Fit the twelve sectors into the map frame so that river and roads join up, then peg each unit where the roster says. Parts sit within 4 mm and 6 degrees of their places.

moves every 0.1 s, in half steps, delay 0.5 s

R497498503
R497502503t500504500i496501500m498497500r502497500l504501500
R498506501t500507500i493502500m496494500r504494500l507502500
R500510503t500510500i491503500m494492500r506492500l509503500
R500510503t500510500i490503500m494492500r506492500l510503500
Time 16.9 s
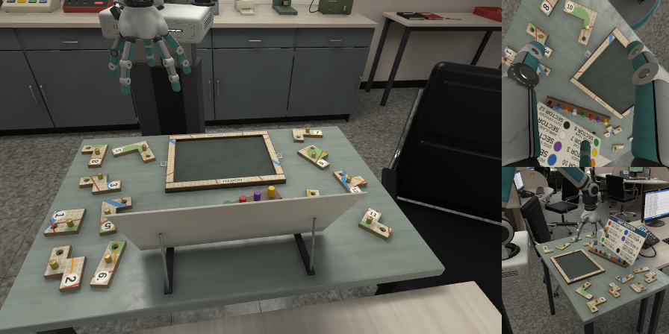C538 R441570424500600500600500494158t500410647i585472647m553573647r447573647l415472647e416447502

R497508503t500509500i490503500m494492500r506492500l510503500
Rt500506500i490504500m494491500r506491500l510504500
Rt500505500i490504500m494491500r506491500l510504500
Rt500505500i490504500m494491500r506491500l510504500
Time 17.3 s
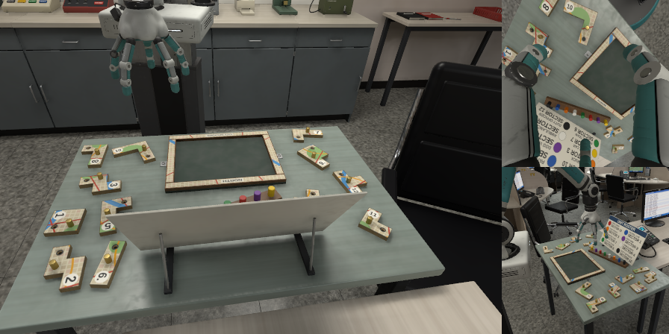C538 R441571424500600500600500494150t500417647i578474647m549567647r451567647l422474647e417447502

Rt500507500i490503500m493491500r507491500l510503500
Rt500507500i489503500m493491500r507491500l511503500
Rt500508500i489503500m493491500r507491500l511503500
R498496504t500508500i489503500m493491500r507491500l511503500
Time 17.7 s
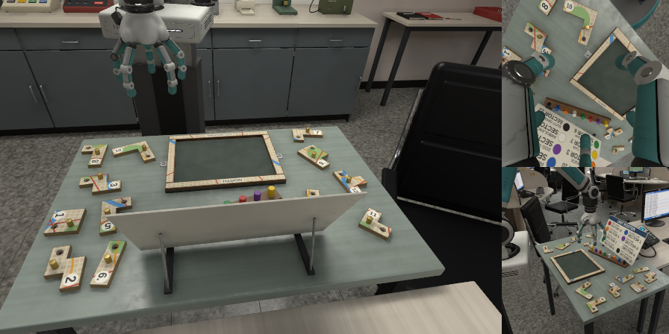C538 R441573424500600500600500494126t500427647i566479647m541556647r459556647l434479647e417448501

Rt500509500i489504500m493491500r507491500l511504500
Rt500509500i489504500m493491500r507491500l511504500
R497498503t500509500i489504500m493490500r507490500l511504500
Rt500510500i489504500m493490500r507490500l511504500
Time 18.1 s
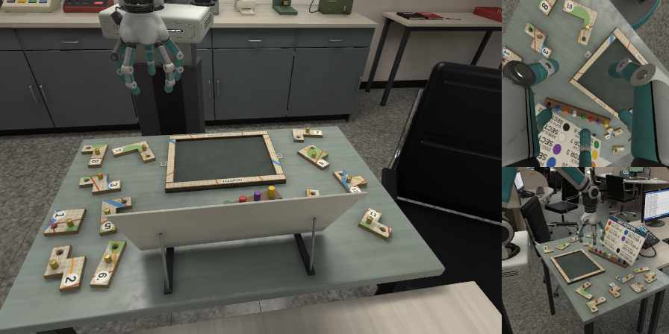C538 R441573424500600500600500494103t500435647i554482647m533546647r467546647l446482647e417448501

Rt500510500i488504500m493490500r507490500l512504500
Rt500511500i488504500m493490500r507490500l512504500
Rt500511499i488504499m493490499r507490499l512504499
Rt500511499i494502499m496495499r504495499l506502499
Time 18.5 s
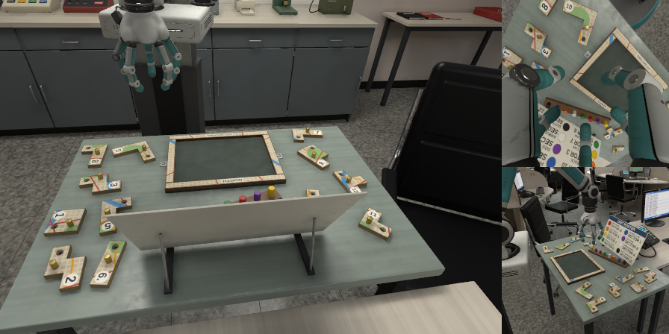C538 R441572424500600500600500494078t500446647i541487647m525535647r475535647l459487647e417447501

Rt500511500i494502500m496495500r504495500l506502500 B503504500
Rt500511500m498497500r502497500 B510515500
Rt500509500i499500500m500499500r500499500l501500500 B519528500
Rt500508497i486504494m492488494r508488494l514504494 B524536500
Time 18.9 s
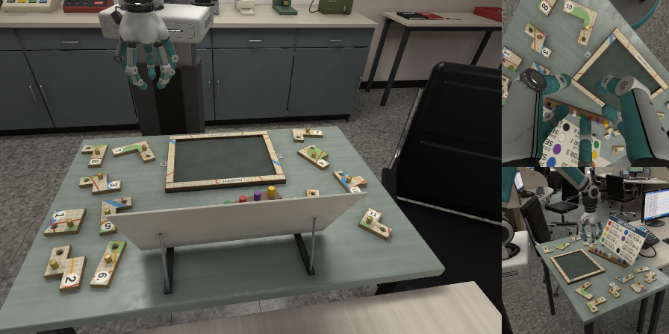C538 R441572424500600500600500494051t500459647i528491647m517524647r483524647l472491647e417447501

Rt500501500i499500500m499499500r501499500l501500500 B524535500
Rt500502501 B518526500
Rt500507498i493502497m496495497r504495497l507502497
Rt500500501i503499501m502502501r498502501l497499501
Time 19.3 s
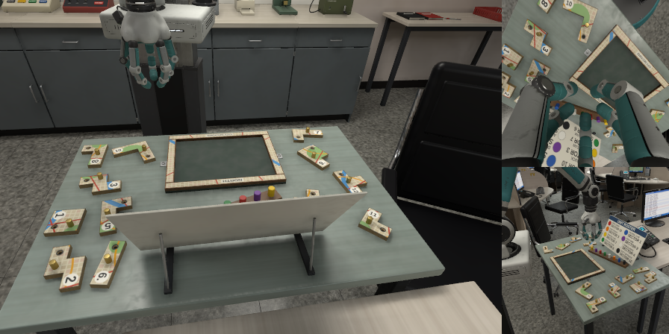C538 R445572421500600500600500494035t500473647i523493647m514520647r486520647l477493647e422447497

Rt500501499i499500499m500499499r500499499l501500499
Rt500497501i506498502m504505502r496505502l494498502
hold
Rt500499501
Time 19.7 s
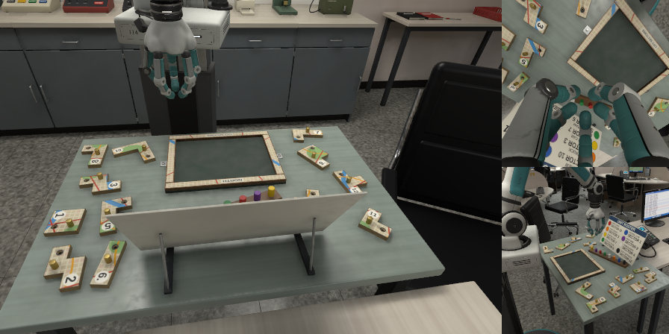C538 R458573411499600500600501494026t500477646i519494646m512516646r488516646l481494646e433447489

hold
hold
hold
Rm500500501r500500501
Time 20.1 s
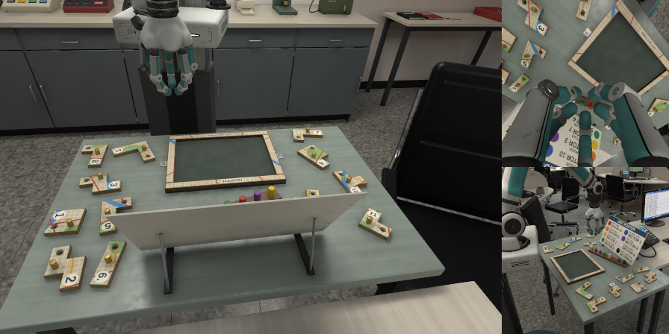C538 R456572412500600500600500494028t500477646i520493646m513517646r487517646l480493646e433447489

R498500501
R498508501e500510500
R497524503e500526500
R498540504e502540499
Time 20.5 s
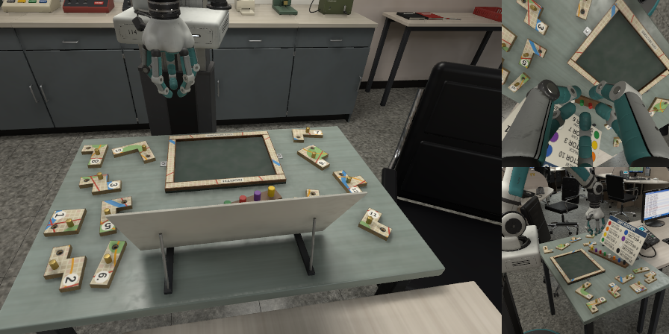C538 R457572412500600500600500494030t500477647i521493646m514518646r486518646l479493646e433447489

R498548504e502544496
R498548501e502544496
R498544501e500544497
R498532501e498542504
R497516503e498528507
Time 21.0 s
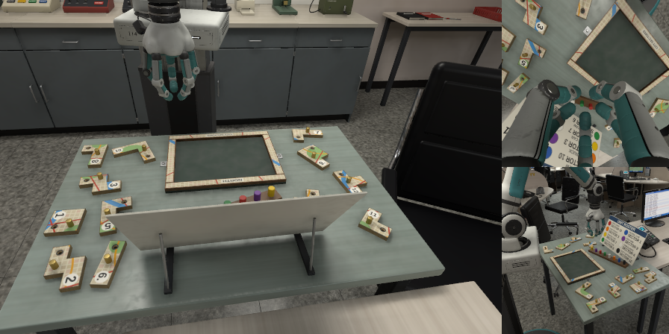C538 R457576412500600500600500494031t500477647i521493646m514518647r486518647l479493646e433452489

hold
hold
hold
hold
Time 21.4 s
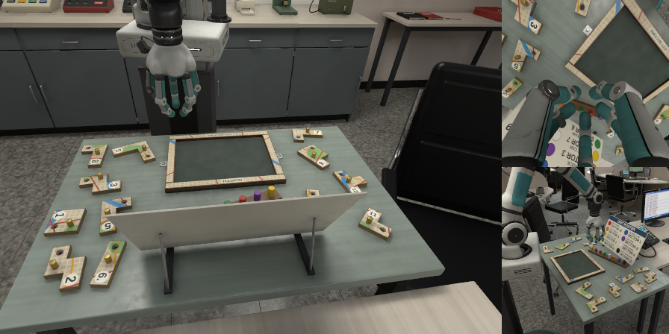C538 R457587412500600500600500494031t500477647i521493646m514518647r486518647l479493646e433462488

R495502507500508500500
R489508512500518500500
R483518517500534500500
R476528521500548500500
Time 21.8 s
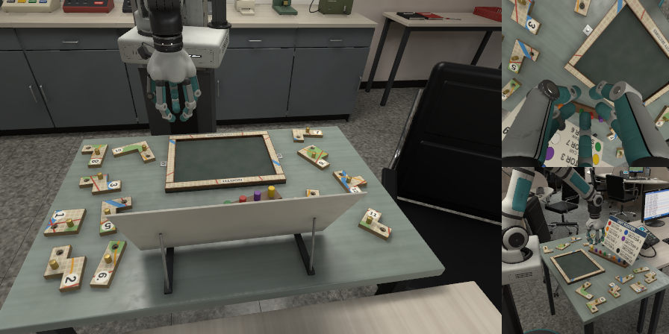C538 R457588412500600500600500494031t500477647i521493646m514518647r486518647l479493646e433463489

R471534525500558500500
R469536529500566500500
R468538530500570500500
R465538530498570501500
